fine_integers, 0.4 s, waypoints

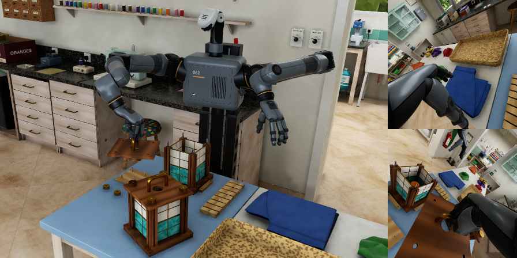R 643 -134 263, 2 -3 -100, -5 100 -3, 0, tips 16 45 121, 24 52 124, 6 49 122, -14 43 56. L 452 336 281, 0 -1 -100, -71 -70 1, 96, tips 17 13 122, 29 -106 123, 6 -107 125, -18 -107 121. Base. Camera 1789 486 824, -88 -30 -37, -33 94 3
64300,-13416,26270,-773,31214,-407,0,1608,4538,12139,2397,5248,12438,560,4869,12160,-1361,4338,5619,45154,33626,28083,28871,-12100,53,9600,1686,1266,12195,2906,-10598,12349,560,-10690,12459,-1799,-10702,12099,0,0,0

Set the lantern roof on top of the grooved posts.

55317,-7620,26262,-8068,30128,-428,0,2231,7707,10166,2196,3035,11324,560,3556,11329,-1342,4344,5614,45116,33619,28091,28874,-12103,62,9600,1683,1260,12197,2905,-10594,12350,560,-10686,12460,-1800,-10705,12098,0,0,3
